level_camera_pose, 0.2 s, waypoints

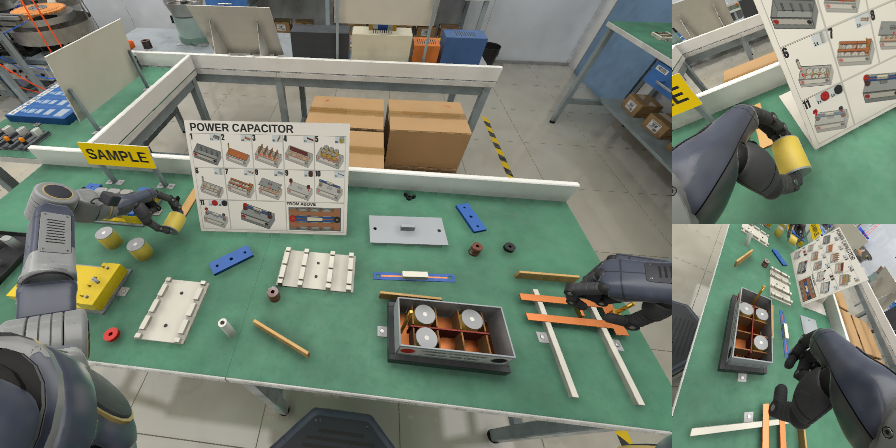R 408 439 179, 0 100 0, -86 0 51, 13, tips 17 27 106, 17 66 108, 6 44 74, -10 40 66, -22 40 59. L -443 577 495, 39 92 1, -15 8 -99, 45, tips 15 -15 124, 24 -75 125, 7 -75 125, -10 -43 56, -22 -41 51. Base. Head 6 50. Camera 647, 0 77 64, 100 0 0
R602610295500600500414500551013t500500500i500500500m500500500r500500500l500500500 L389644374539592501485508401045t500500500i500500500m500500500r500500500l500500500 B500500500 E500500

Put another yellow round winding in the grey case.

Rt501500500r500500499 L391644371533594496459511409030t502479496i499511498m500511497r500500499
